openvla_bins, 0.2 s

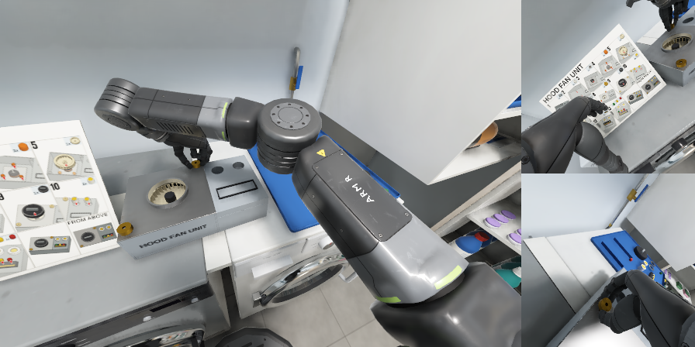R -194 -33 515, -6 73 68, 77 -40 51, 19, tips 14 30 124, 24 63 125, 6 64 125, -11 43 56, -22 41 51. L -498 143 163, -5 74 67, 25 66 -71, 96, tips 15 12 123, 21 -106 124, 4 -106 125, -13 -107 122, -28 -104 102. Base. Head -20 35. Camera 443, 5 -74 -67

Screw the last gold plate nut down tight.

129 128 128 130 93 96 54 128 125 128 128 130 128 128 130 128 129 128 128 128 128 128 128 128 128 128 128 128 255 128 128 128 128 128 128 128 128 128 128 128 128 128 128 128 128 128 128 128 128
